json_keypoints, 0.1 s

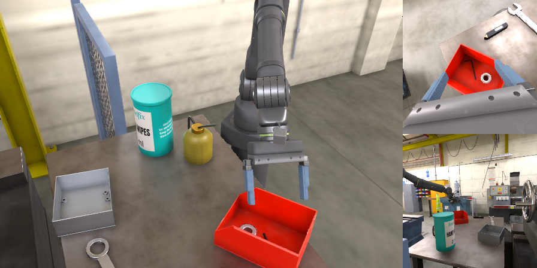R 600 291 161, 50 36 -79, 65 -76 7, 110. Camera 1150 418 736, -69 -40 -60, -50 86 0
{"arm": {"points": [540.6, 247.8, 255.5, 558.1, 340.0, 156.5, 642.5, 241.6, 165.0]}}

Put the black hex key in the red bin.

{"done": true}
